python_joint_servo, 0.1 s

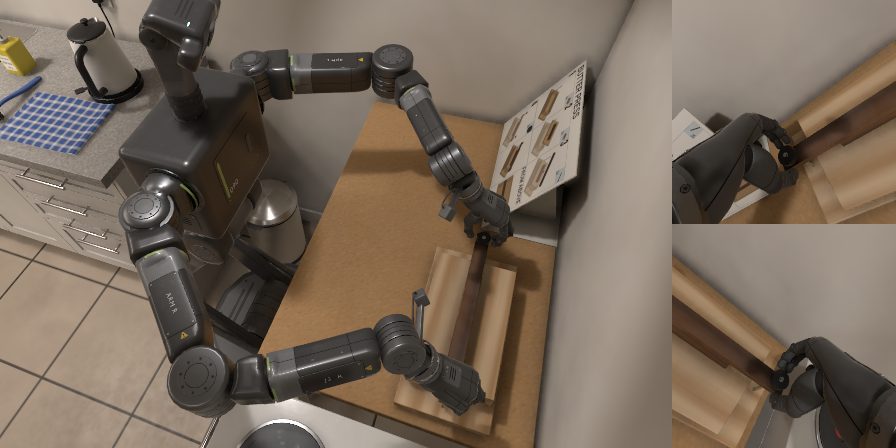R joints 85 47 -82 81 65 -61 35, 622 -283 147, 0 -1 -100, 100 6 0, 39, tips 15 20 124, 24 74 125, 6 74 125, -10 40 66, -22 39 59. L joints 91 22 -93 78 58 -68 63, 622 77 147, 0 1 -100, -100 0 0, 39, tips 15 -20 124, 24 -74 125, 7 -73 125, -10 -40 65, -22 -40 58. Torso joints 318. Base. Camera 561 -573 1045, -25 53 -81, 94 34 -6
right.servo_j([1.480, 0.825, -1.434, 1.409, 1.131, -1.062, 0.605])
right.gripper.move(0.039)
right.move_thumb(0.015, 0.020, 0.124)
right.move_index(0.024, 0.074, 0.125)
right.move_middle(0.006, 0.074, 0.125)
right.move_ring(-0.010, 0.040, 0.066)
right.move_little(-0.022, 0.039, 0.059)
left.servo_j([1.595, 0.387, -1.621, 1.354, 1.012, -1.187, 1.095])
left.gripper.move(0.039)
left.move_thumb(0.015, -0.020, 0.124)
left.move_index(0.024, -0.074, 0.125)
left.move_middle(0.007, -0.073, 0.125)
left.move_ring(-0.010, -0.040, 0.065)
left.move_little(-0.022, -0.040, 0.058)
torso.move(0.318)
base.move(0.000, 0.000, 0.000)

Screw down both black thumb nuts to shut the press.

right.servo_j([1.444, 0.827, -1.362, 1.275, 1.460, -0.986, -0.022])
right.move_middle(0.006, 0.073, 0.125)
right.move_little(-0.021, 0.039, 0.059)
left.servo_j([1.594, 0.263, -1.621, 1.253, 0.943, -1.443, 1.469])
left.move_index(0.024, -0.073, 0.125)
left.move_little(-0.022, -0.040, 0.060)
